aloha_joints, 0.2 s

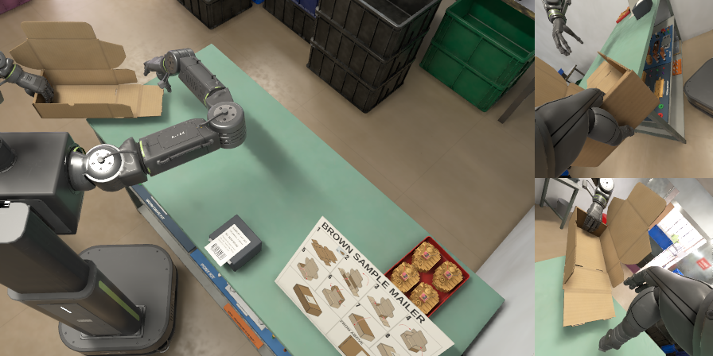R joints 101 73 -107 107 110 -40 -27, 511 -257 988, 9 11 -99, 63 77 14, 81, tips 12 -11 103, 18 88 105, 3 90 105, -11 90 102, -24 88 86. L joints 85 44 -104 82 128 -55 -76, 520 150 876, 0 -3 -100, 11 99 -3, 3, tips 13 -32 104, 18 -48 105, 6 -47 105, -10 -46 102, -23 -45 92. Torso joints 715. Base. Camera -457 -537 2084, 48 -5 -88, -4 -100 4
[1.475, 0.766, -1.824, 1.440, 2.233, -0.958, -1.319, 0.04, 0.013, -0.032, 0.104, 0.018, -0.048, 0.105, 0.006, -0.047, 0.105, -0.010, -0.046, 0.102, -0.023, -0.045, 0.092, 1.756, 1.276, -1.869, 1.875, 1.919, -0.698, -0.470, 1.00, 0.012, -0.011, 0.103, 0.018, 0.088, 0.105, 0.003, 0.090, 0.105, -0.011, 0.090, 0.102, -0.024, 0.088, 0.086, 0.715, 0.000, 0.000, 0.000]

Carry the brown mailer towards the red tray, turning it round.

[1.472, 0.768, -1.821, 1.436, 2.238, -0.960, -1.326, 0.00, 0.016, -0.070, 0.079, 0.016, -0.024, 0.091, 0.004, -0.036, 0.099, -0.010, -0.042, 0.100, -0.021, -0.042, 0.091, 1.756, 1.272, -1.870, 1.873, 1.917, -0.697, -0.467, 1.00, 0.012, -0.011, 0.103, 0.018, 0.090, 0.105, 0.003, 0.090, 0.105, -0.011, 0.090, 0.102, -0.024, 0.088, 0.085, 0.715, 0.003, 0.008, -0.025]
